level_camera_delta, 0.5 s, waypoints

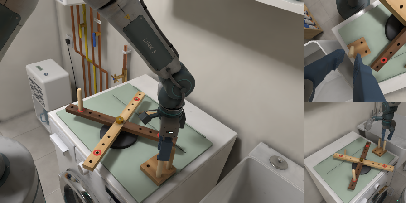R 92 565 520, 0 100 0, 2 0 100, 30. Camera 716, 6 60 80, 99 -10 0

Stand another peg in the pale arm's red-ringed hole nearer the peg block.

R500541495
